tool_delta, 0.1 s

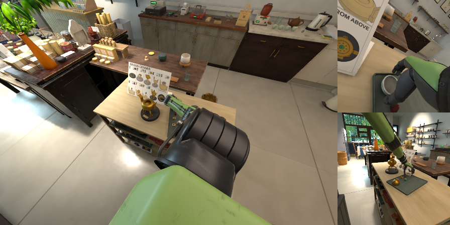R 59 779 623, 1 100 1, 63 -1 77, 71, tips 15 4 124, 24 90 126, 7 90 125, -10 40 66. Base. Head -58 54. Camera 819, 0 81 59, 100 0 0

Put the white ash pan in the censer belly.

R500500507501500499499t500500500i500500500m500500500r500500500 B500500500 E501500
